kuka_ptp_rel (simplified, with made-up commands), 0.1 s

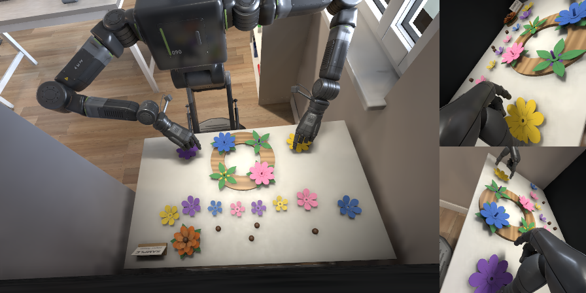R joints 75 46 -107 128 -137 42 -147, 313 -57 76, 1 0 -100, 43 91 0, 62, tips 15 -5 125, 15 99 125, 7 43 74, -10 40 66, -21 39 59. L joints 70 94 -108 111 99 -18 -34, 317 413 44, 0 1 -100, -83 56 0, 61, tips 15 5 124, 14 -99 125, 6 -44 74, -10 -40 66, -22 -39 59. Torso joints 311. Base. Camera 786 154 868, -49 -8 -87, 4 99 -12

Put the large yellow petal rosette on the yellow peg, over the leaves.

R: PTP_REL {A1 -0.79, A2 0.27, A3 -0.91, A4 -1.18, A5 -0.35, A6 -1.85, A7 -1.64}
R: GRIP(61.4)
L: PTP_REL {A1 0.00, A2 -0.01, A3 -0.02, A4 -0.04, A5 0.13, A6 0.01, A7 -0.13}
